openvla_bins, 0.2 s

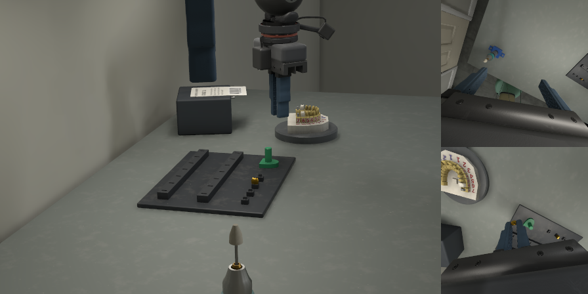R 105 -67 1297, 3 95 31, 41 27 -87, 11. L -15 -81 633, 4 95 31, -1 -31 95, 110. Base. Camera 437, -4 -95 -31

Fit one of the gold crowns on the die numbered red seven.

136 120 153 129 156 137 0 128 128 128 128 128 128 255 128 128 128
